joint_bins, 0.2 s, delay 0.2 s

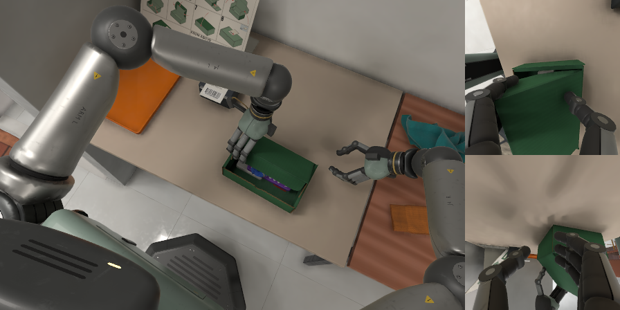R joints 95 39 -122 61 -46 59 -72, 628 -233 89, -12 70 -71, -95 -29 -13, 39, tips 0 -29 145, 23 27 146, 0 27 146, -23 28 147. L joints 113 3 -122 83 -68 38 -23, 514 21 132, -22 3 -97, 96 -16 -22, 81, tips 0 46 145, 23 -47 147, 0 -53 147, -23 -48 146. Torso joints 680. Base. Camera 186 -109 942, 32 17 -93, 53 -85 2

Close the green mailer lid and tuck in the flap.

129 140 138 157 124 106 151 78 128 128 128 128 128 128 128 128 128 128 128 128 128 128 127 127 128 128 127 133 128 128 128 128 128 128 128 128 128 128 128 128 128 128 128 128
